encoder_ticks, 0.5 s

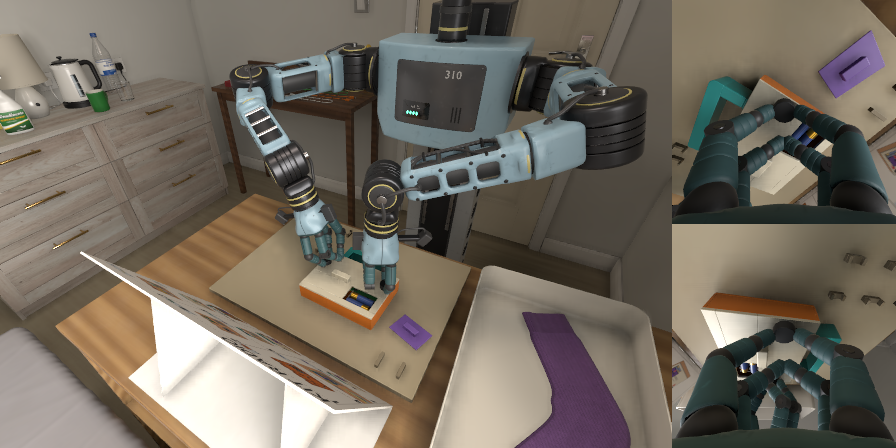R joints 88 42 -102 100 -78 61 46, 461 -77 72, -6 37 -93, -99 -14 1, 17, tips 18 -16 130, 19 17 131, -19 5 126, -19 -4 126. L joints 96 19 -110 89 96 -71 -80, 476 38 65, 1 -2 -100, 85 52 -1, 17, tips 19 17 130, 19 -16 130, -19 -5 126, -19 5 126. Torso joints 631. Base. Camera 914 242 563, -67 -45 -59, -53 85 -4
3051,2520,889,3185,1159,2743,2566,17,18,-16,130,19,17,131,-19,5,126,-19,-4,126,3140,2268,795,3066,3141,1245,1136,17,19,17,130,19,-16,130,-19,-5,126,-19,5,126,631,0,0,2048

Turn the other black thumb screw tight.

3090,2553,838,3323,893,2665,3273,2,18,15,111,19,-29,96,-19,-26,100,-19,28,100,3141,2268,794,3067,3141,1245,1136,2,19,-14,112,19,29,97,-19,26,101,-19,-26,102,631,0,0,2048
